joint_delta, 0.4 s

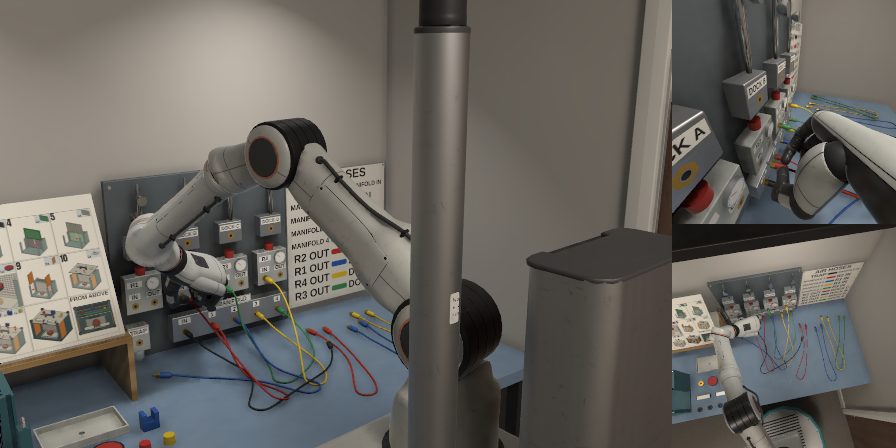R joints -12 47 77 139 -64 -10, 838 -12 133, 53 -4 -85, -8 -100 -1, 0, tips 25 52 155, 26 79 157, 9 64 89, -15 61 79, -31 59 72. Torso joints 579. Base. Camera -507 652 689, 75 -61 -25, -63 -77 -1

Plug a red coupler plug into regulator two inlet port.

R501525449541467476500t501505498i501496498m500499500r500500500l501499501 B500500500
